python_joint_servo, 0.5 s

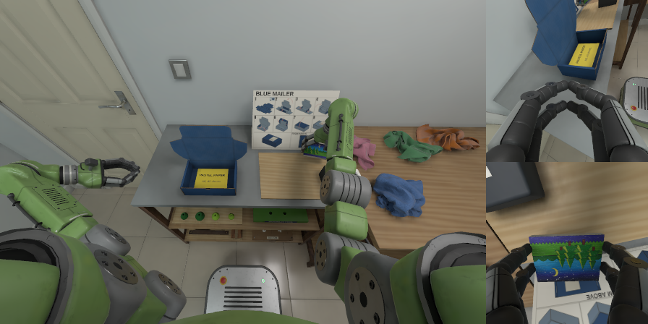R joints 16 26 57 22 43 -120 -52, 647 -351 942, 15 0 -99, 22 98 3, 104, tips 18 -60 147, 18 60 147, -18 61 147, -18 -60 147. L joints 57 -7 91 22 128 -159 48, 449 409 1034, 47 -67 -57, -88 -35 -32, 0, tips 18 8 146, 18 -5 146, -18 -6 146, -18 7 145. Torso joints 695. Base. Camera 110 1 1535, 61 0 -79, 1 -100 0
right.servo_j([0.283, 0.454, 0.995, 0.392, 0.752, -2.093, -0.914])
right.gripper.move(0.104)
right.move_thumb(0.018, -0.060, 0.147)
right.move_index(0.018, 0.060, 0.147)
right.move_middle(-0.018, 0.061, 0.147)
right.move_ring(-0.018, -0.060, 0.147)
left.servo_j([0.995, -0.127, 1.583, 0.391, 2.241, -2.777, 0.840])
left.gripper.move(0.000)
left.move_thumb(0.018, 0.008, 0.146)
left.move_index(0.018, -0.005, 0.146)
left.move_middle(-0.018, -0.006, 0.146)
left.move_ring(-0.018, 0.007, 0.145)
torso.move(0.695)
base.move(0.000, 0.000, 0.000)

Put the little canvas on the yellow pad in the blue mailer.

right.servo_j([0.158, -0.014, 1.423, 0.580, 0.833, -2.235, -0.784])
right.gripper.move(0.089)
right.move_thumb(0.018, -0.045, 0.149)
right.move_index(0.018, 0.036, 0.149)
right.move_middle(-0.018, 0.038, 0.148)
right.move_ring(-0.018, -0.035, 0.148)
left.servo_j([0.994, -0.126, 1.581, 0.393, 2.239, -2.775, 0.839])
left.move_thumb(0.018, 0.005, 0.145)
left.move_index(0.018, -0.001, 0.144)
left.move_middle(-0.018, -0.003, 0.144)
left.move_ring(-0.018, 0.003, 0.144)
